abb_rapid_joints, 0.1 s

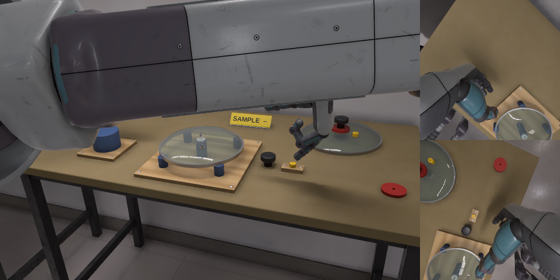R joints -37 102 53 101 109 -67 122, 667 -445 152, 22 79 -57, -15 -55 -82, 85, tips 22 -14 152, 22 129 153, 8 54 93. L joints 116 36 -95 80 106 -76 116, 811 69 153, -22 -79 -57, -15 -55 82, 43, tips 21 -27 153, 30 -89 155, 6 -90 154. Torso joints 433. Camera -171 -568 525, 85 33 -42, 34 -94 -5
T_ROB_R: MoveAbsJ [-37.2,102.3,53.5,101.0,108.5,-67.0,122.0], vmax, fine, tool0;
T_ROB_R: g_MoveTo 85.2;
T_ROB_R: Set_thumb [21.8,-13.9,151.8];
T_ROB_R: Set_index [21.9,129.2,152.6];
T_ROB_R: Set_middle [8.3,54.3,93.2];
T_ROB_L: MoveAbsJ [116.3,36.3,-95.1,80.2,106.5,-75.6,115.7], vmax, fine, tool0;
T_ROB_L: g_MoveTo 42.7;
T_ROB_L: Set_thumb [21.4,-26.6,153.2];
T_ROB_L: Set_index [30.0,-89.4,154.5];
T_ROB_L: Set_middle [5.6,-90.1,154.5];
Set_torso [432.8];

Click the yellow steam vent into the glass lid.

T_ROB_R: MoveAbsJ [-37.2,102.9,53.3,100.8,107.1,-67.0,119.0], vmax, fine, tool0;
T_ROB_R: g_MoveTo 80.6;
T_ROB_R: Set_thumb [21.8,-8.9,152.8];
T_ROB_R: Set_index [21.9,124.2,153.6];
T_ROB_R: Set_middle [8.2,54.5,93.3];
T_ROB_L: MoveAbsJ [116.3,36.2,-95.1,80.1,106.5,-75.6,115.6], vmax, fine, tool0;
T_ROB_L: g_MoveTo 42.5;
T_ROB_L: Set_thumb [21.6,-27.1,153.3];
T_ROB_L: Set_index [30.0,-89.3,154.6];
T_ROB_L: Set_middle [5.6,-90.7,154.5];
